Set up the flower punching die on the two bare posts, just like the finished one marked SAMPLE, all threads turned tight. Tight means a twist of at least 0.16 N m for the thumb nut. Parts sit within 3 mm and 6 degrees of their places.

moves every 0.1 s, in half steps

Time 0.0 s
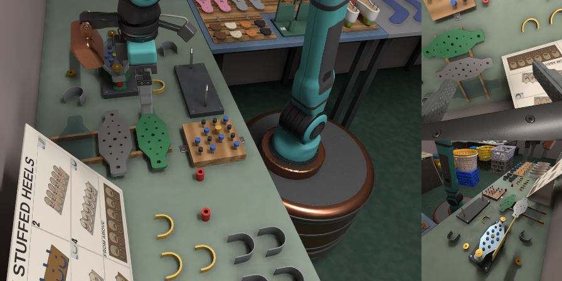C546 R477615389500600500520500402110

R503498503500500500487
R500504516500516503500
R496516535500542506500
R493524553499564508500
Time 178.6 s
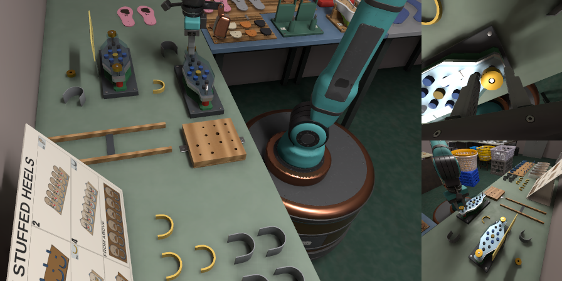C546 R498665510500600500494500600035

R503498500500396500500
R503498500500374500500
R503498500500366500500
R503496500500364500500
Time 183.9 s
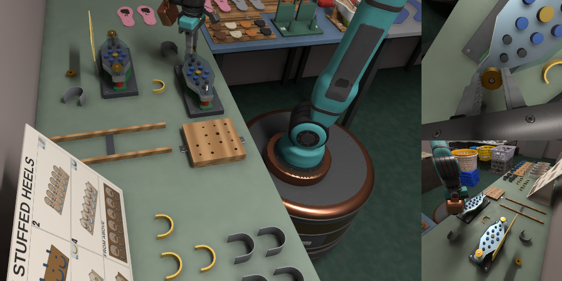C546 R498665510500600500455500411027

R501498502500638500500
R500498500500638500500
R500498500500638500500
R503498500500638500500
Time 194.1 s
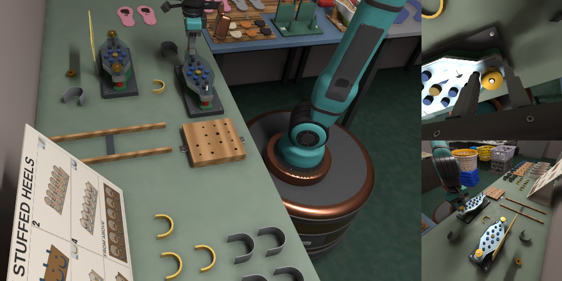C546 R498665510500600500481500598035

R503498500500374500500
R503498500500364500500
R503498500500362500500
R503498500500362500500
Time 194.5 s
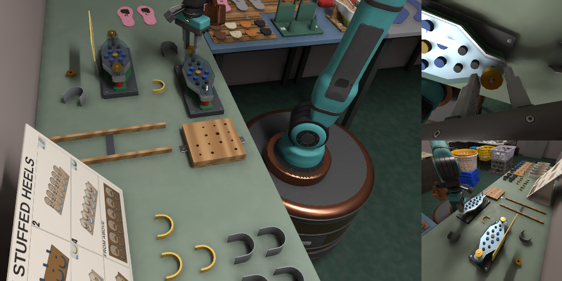C546 R498665510500600500418500557035

R503498500500362500500
R503498500500362500500
R502498499500362503500
R502498499500362503500
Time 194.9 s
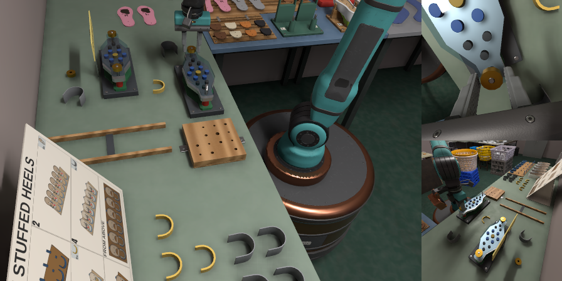C546 R498665510500600500402500483035

R503496500498362501500
R503496500500362500500
R501498502500362500500
R501498502500362500500
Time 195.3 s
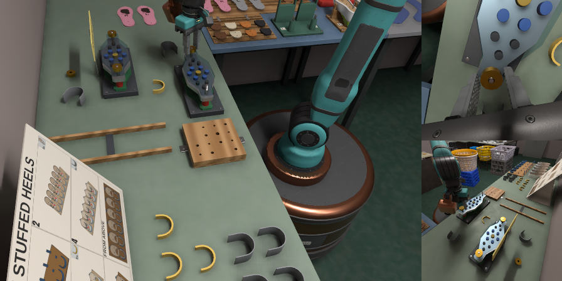C546 R498665510501600500443500418035

R503498500498362501500
R503498500498362501500
R503498500498364501500
R503498500500364500500
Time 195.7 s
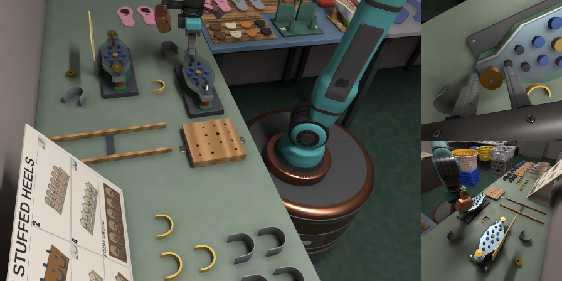C546 R498665510500600500517500402035

R503498500500362500500
R503498500500362500500
R501498502498362501500
R501496502498362501500
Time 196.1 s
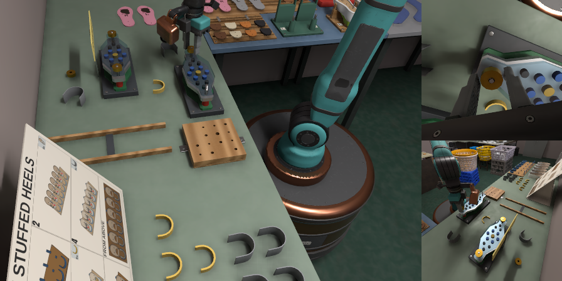C546 R498665510500600500582500443035

R501496502498362501500
R503496500500362500500
R503498500500362500500
R503498500500362500500
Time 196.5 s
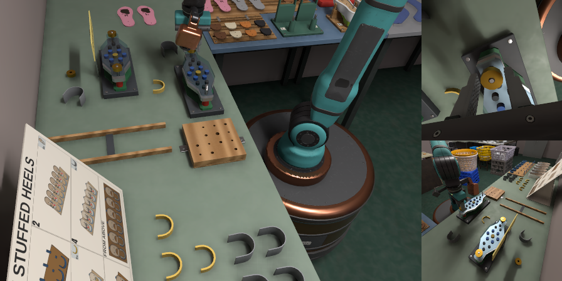C546 R498665510500600500598500518035

R502498499500362500500
R502498499500386500500
R503498500500428500500
hold
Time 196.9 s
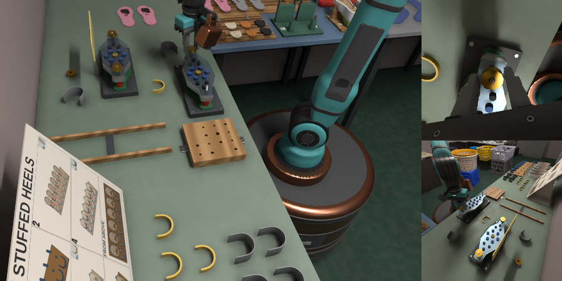C546 R498665510500600500572500570035

hold
hold
hold
R500498500500500500479
hold
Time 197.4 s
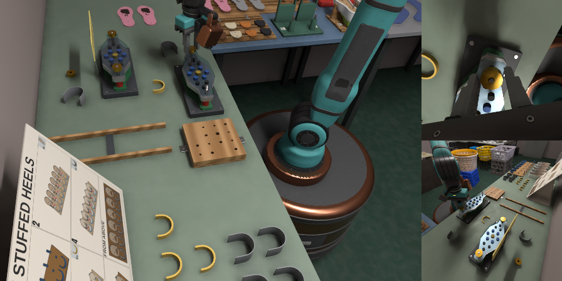C546 R498665510500600500570500571032

hold
hold
R503498500500508500500
R503498500500546500500
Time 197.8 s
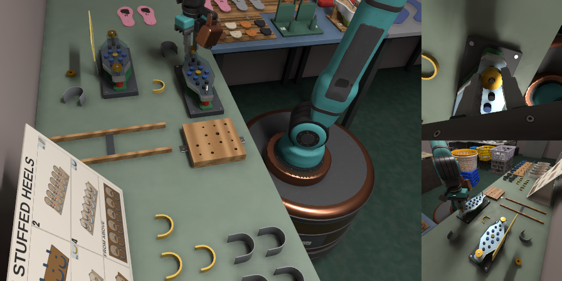C546 R498665510500600500572500569027

R503498500500590500500
R503498500500622500500
R503498500500638500500
R503498500500642500500
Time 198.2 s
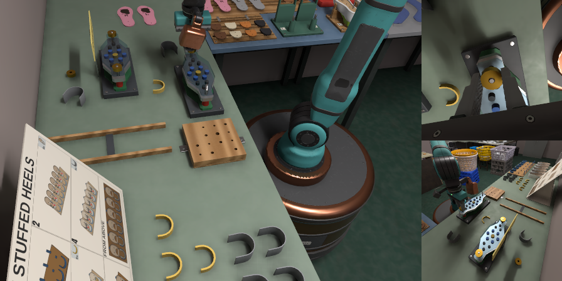C546 R498665510500600500598500520027

R503498500500644500500
R503498500500644500500
R503498500500644500500
R503498500500644500500
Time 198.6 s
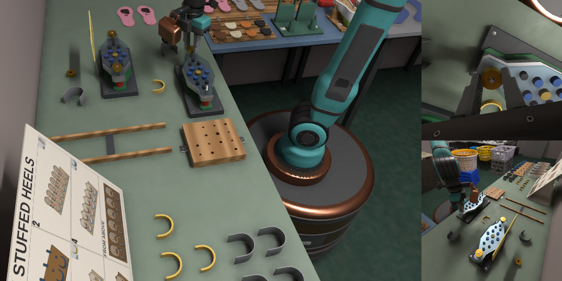C546 R498665510500600500575500434027

R503498500500644500500
R503498500500644500500
R503498500500644500500
R503498500500644500500
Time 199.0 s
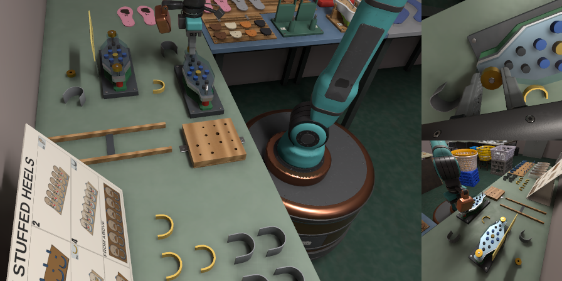C546 R498665510500600500503500400027

R503498500500644500500
R503498500500644500500
R503498500500644500500
R503498500500644500500
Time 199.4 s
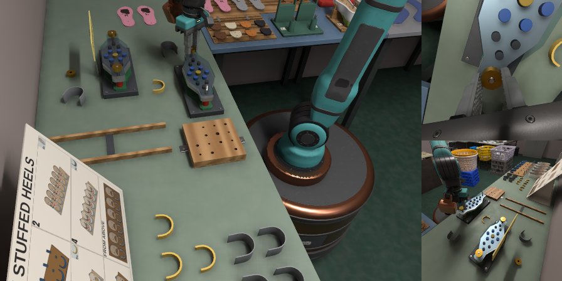C546 R498665510500600500429500430027

R503498500500644500500
R503498500500644500500
R503498500500644500500
R503498500500644500500
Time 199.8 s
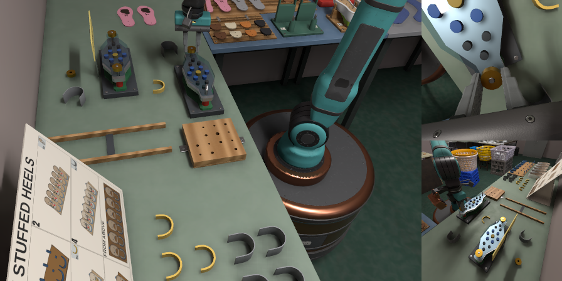C546 R498665510500600500400500504027

R503498500500644500500
R503498500500644500500
R503498500500644500500
R503498500500642500500
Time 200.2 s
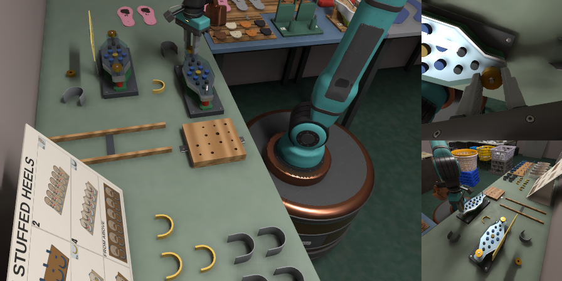C546 R498665510500600500435500576027

R503498500500636500500
R503498500500598500500
R503498500500556500500
hold
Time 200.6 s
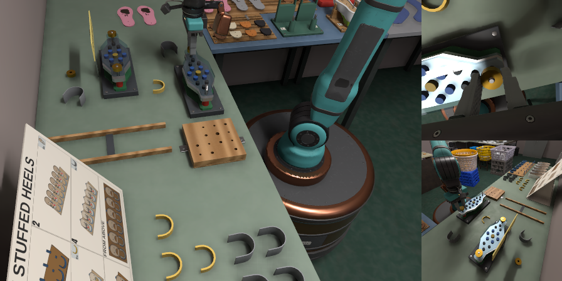C546 R498665510500600500480500598029

hold
hold
hold
R500498500500502500517
hold
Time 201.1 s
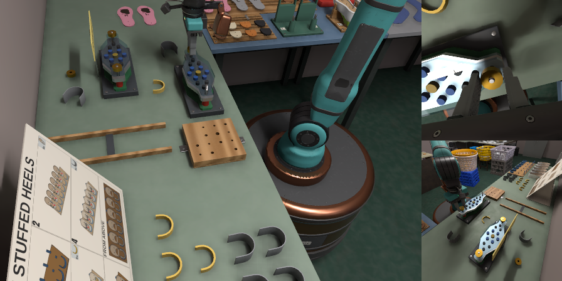C546 R498665510500600500482500598043

hold
R503498500
R503478500
R503446500
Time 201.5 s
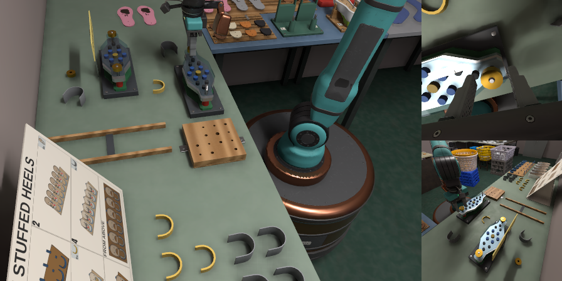C546 R498664510500600500482500598045

R493408498498496501500
R479382497498488501500
R452378494500474500500
R424392489500458500500
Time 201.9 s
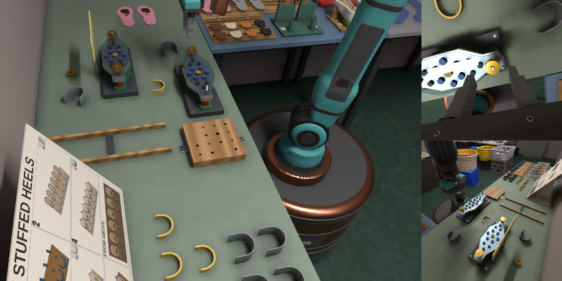C546 R493646509500600500474500597045

R398420485500446500500
R379448482500436500500
R371472482500430500500
R367488480500428500500
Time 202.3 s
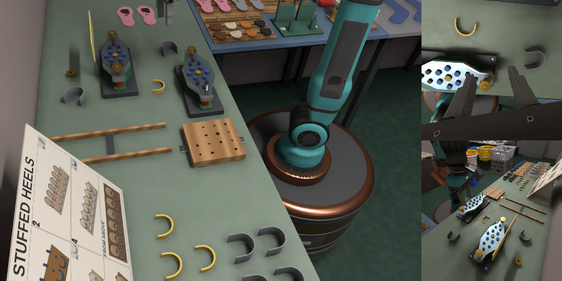C546 R474638507501600500442500581045

R364496480498428501500
R365498478498428501500
R365498478500428503500
R367498480500428503500
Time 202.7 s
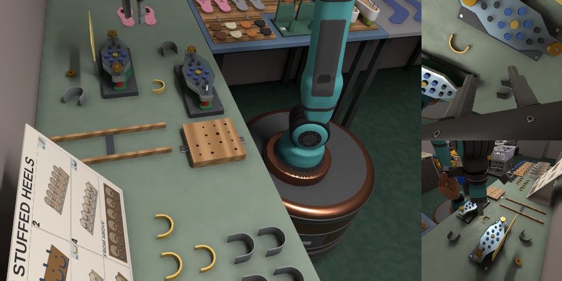C546 R451638503501600500414501551045

R367498480500428503500
R367498480498428501500
R367498480498430501500
R367500480500430503500
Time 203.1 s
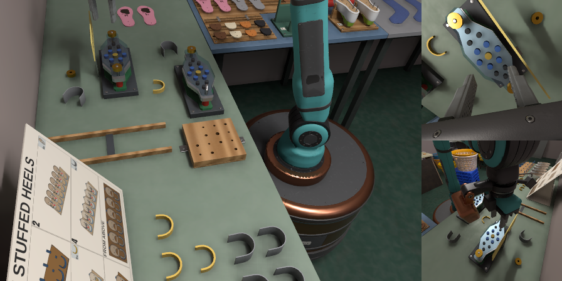C546 R429638500501600500401501513045

R367506480500430503500
R370516480501430502500
R378536481500434500500
R393560483500442500500
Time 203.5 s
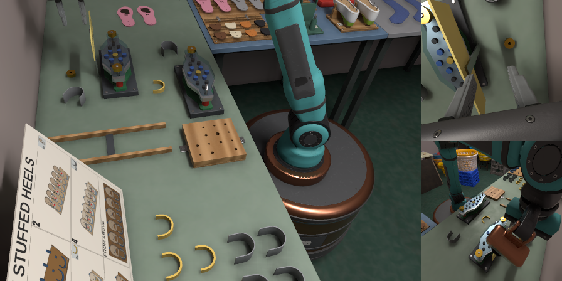C546 R407641497501600500404501474045

R417584487498456501500
R445600492500470503500
R469610495500482503500
R487614498
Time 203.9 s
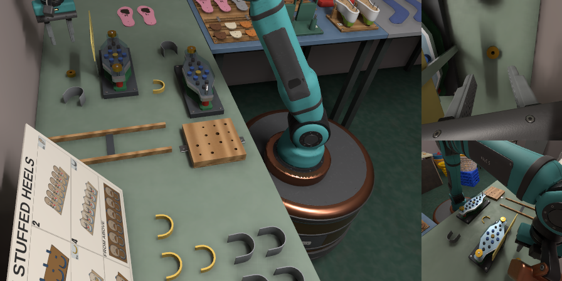C546 R398658496501600500410501457045

R497610500
R501598502
R503572500
R503542500
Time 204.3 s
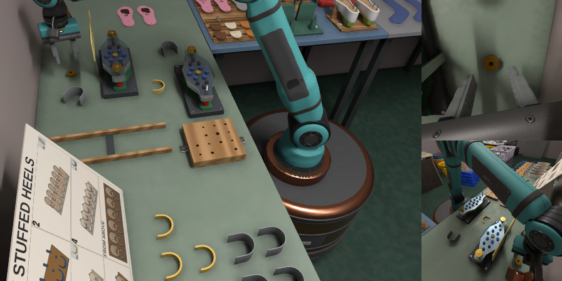C546 R397674496500600500410500456045

hold
hold
hold
hold
R504522502
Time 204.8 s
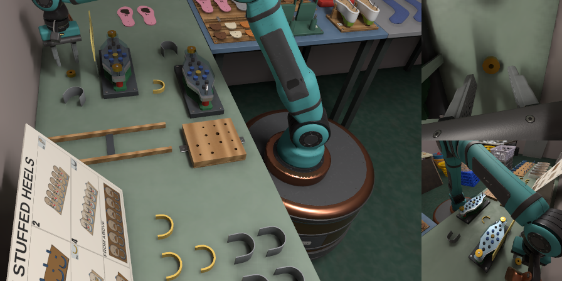C546 R397675496500600500410500456045

R504548502
R504566502
R503564500
R503544500
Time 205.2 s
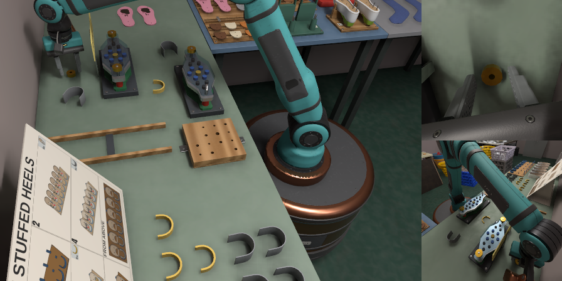C546 R398686496500600500410500456045

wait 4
R503496500500500500468
hold
hold
hold
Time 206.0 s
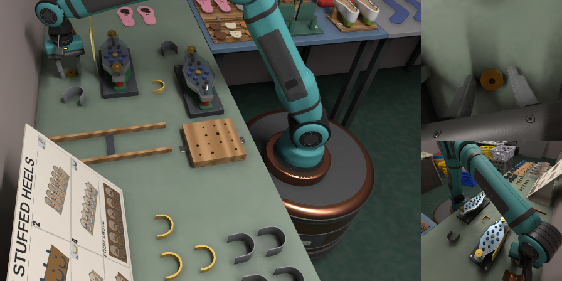C546 R398687496500600500410500456045

hold
hold
hold
hold
R503478500
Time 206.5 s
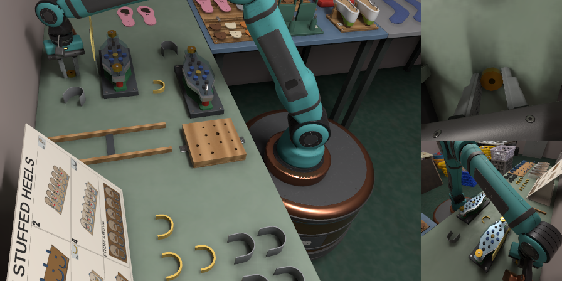C546 R398687496500600500410500456029

R503446500
R503408500
R503378500
R507362499500496500500
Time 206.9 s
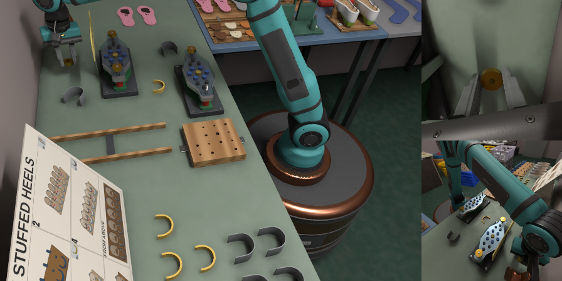C546 R398673496500600500410500456029

R513358497500492500500
R528358492500484500500
R546364486500472500500
R570378480500458500500
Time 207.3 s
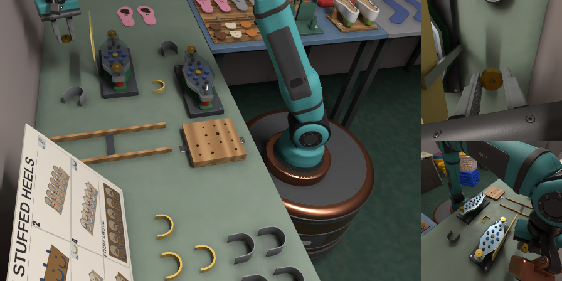C546 R402651495500600500415500447029

R590394473500444500500
R609418467500432500500
R620440465499424498500
R628462461499420498500
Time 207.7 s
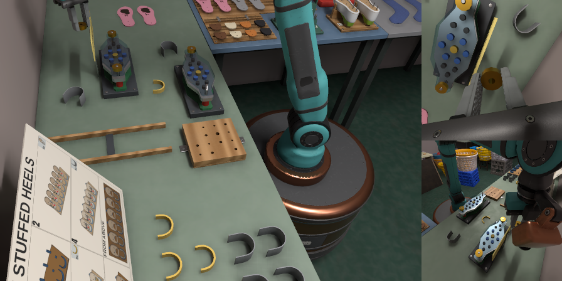C546 R419638489500600500441500419027

R631478462499420498500
R631488462500420500500
R631494462500418500500
R632496460500418500500
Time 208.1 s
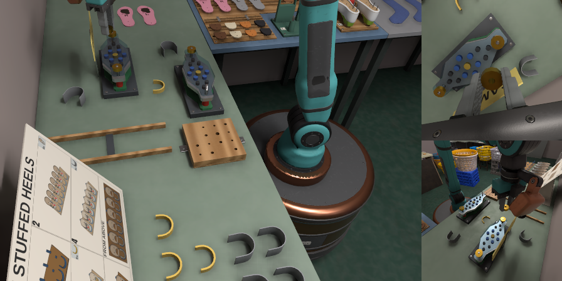C546 R440637483500600500484500401027

R632496460500418500500
R633496462499418498500
R631496462499418498500
R631498462499418498500
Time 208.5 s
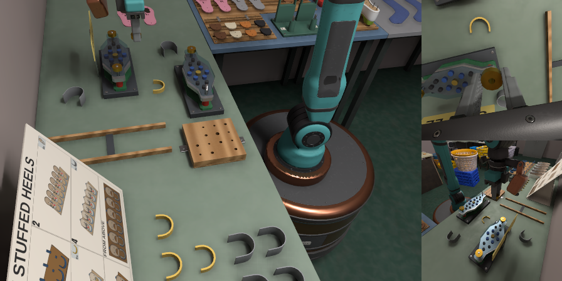C546 R461637476500600500530500405027

R631498462500420500500
R632496460500420500500
R631496462499418498500
R631498462499418498500
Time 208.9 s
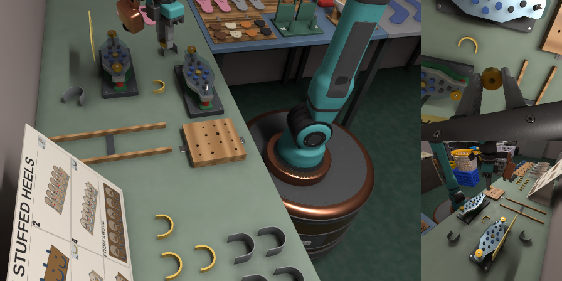C546 R483636470500600501570501429027

R631504462499418498500
R626518463499422498500
R620538465499426498500
R600562469499438498500
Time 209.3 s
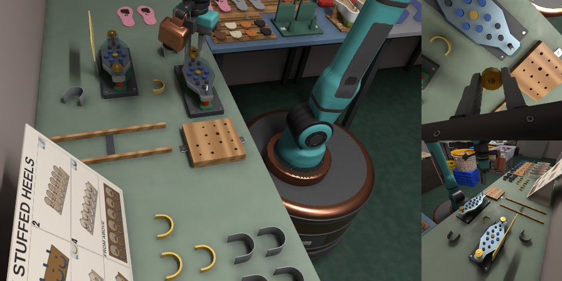C546 R501639464500600501592500461027

R577586476497452500500
R551596485498468501500
R530594492500482500500
R516572497500492500500
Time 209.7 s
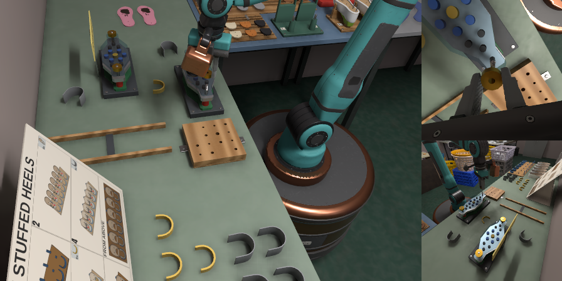C546 R511656461500600500599500484027

hold
R503516500
R501502502
hold
hold
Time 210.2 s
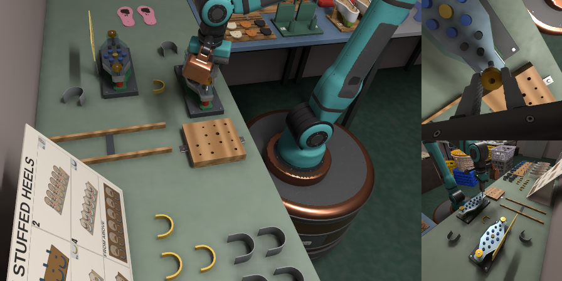C546 R511660461500600500599500484027

hold
hold
R501498502
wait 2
R501508502
R503518503
R503526503
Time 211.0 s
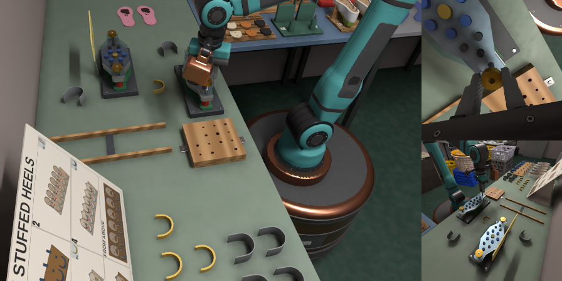C546 R511662461500600500599500484027

R501526502
R501518502
R501508502500506500500
R501502502500544500500
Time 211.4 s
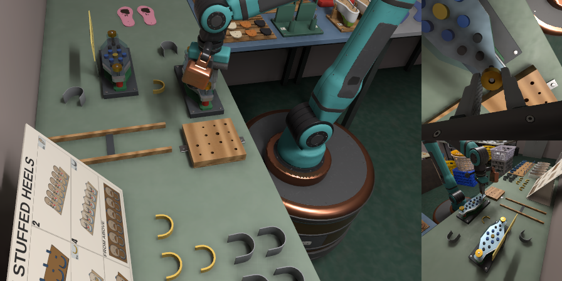C546 R511664461500600500598500482027

R501500502500588500500
R501500502500624500500
R501500502500638500500
R501500502500642500500
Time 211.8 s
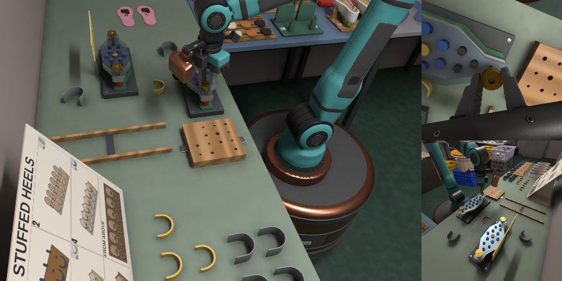C546 R511664461500600500567500426027

R501500502500644500500
R501500502500644500500
R501500502500644500500
R501500502500644500500
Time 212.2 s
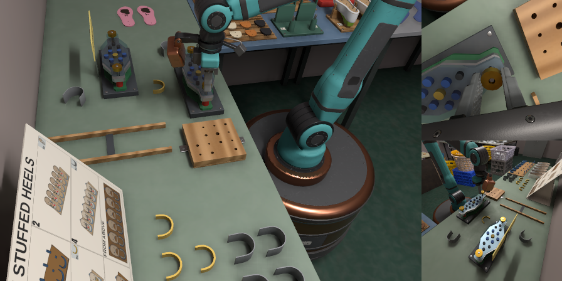C546 R511664461500600500492500400027

R501500502500644500500
R500500503500644500500
R500500503500644500500
R500500503500644500500
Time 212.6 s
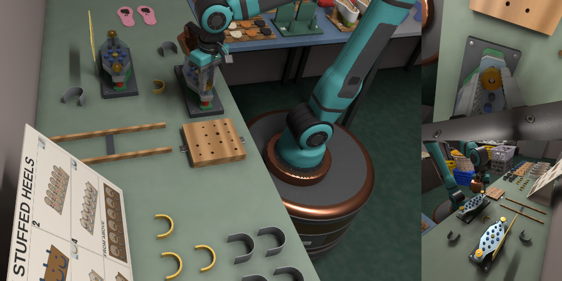C546 R511664461500600500422500437027

R501500504500646500500
R501500504500646500500
R503500503500644500500
R503500503502644499500
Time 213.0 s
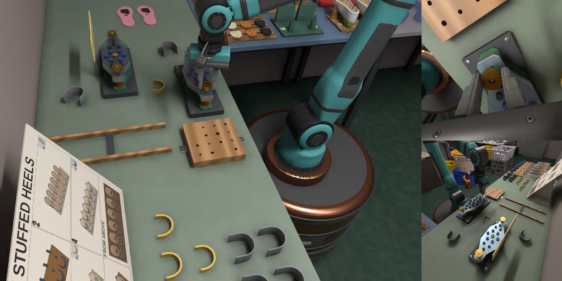C546 R511665461499600500401499514027

R503500503500644500500
R503500503499644498500
R503500503499636498500
R503500503499600498500
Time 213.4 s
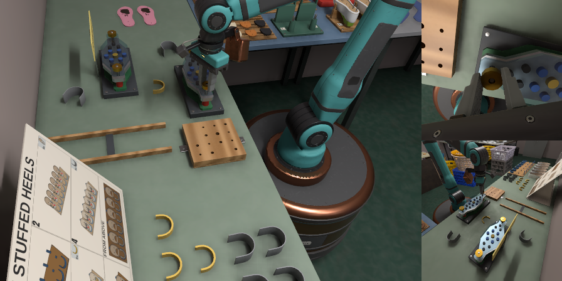C546 R511665461499600500440500580027

hold
hold
hold
hold
hold
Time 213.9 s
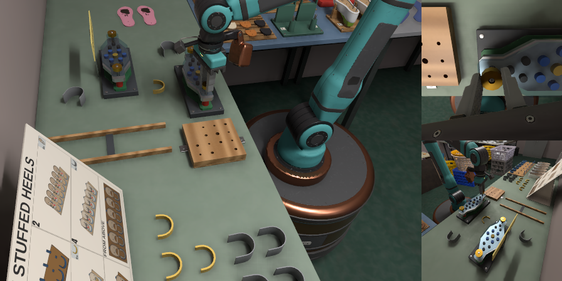C546 R511665461500600500453500588027

R503500503502500499510
R503500503502500499508
hold
hold
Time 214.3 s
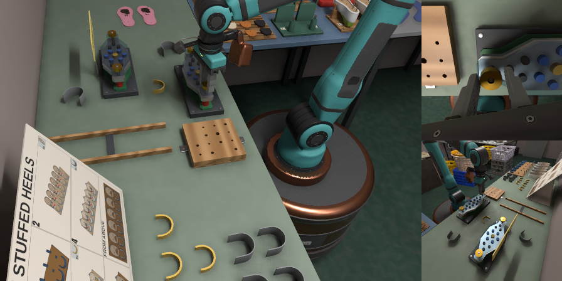C546 R511665461500600500453500588035

R503498500500478500500
R503496500500436500500
R501496502498396501500
R501496502500374500500
